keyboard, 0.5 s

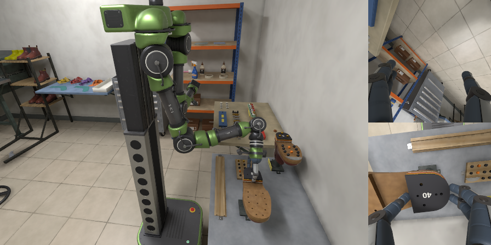R 311 687 726, 0 100 0, 16 0 99, 75, tips 0 -47 144, 12 46 146, -12 45 146. L 21 699 1534, 6 88 48, -79 33 -51, 126, tips 0 75 145, 12 -74 147, -12 -74 147. Base. Camera 1703, -2 48 88, 100 3 0

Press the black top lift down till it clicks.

R> r14 w3 q1 z17 thumb 0 -8 1 index 0 7 0 middle 0 8 0
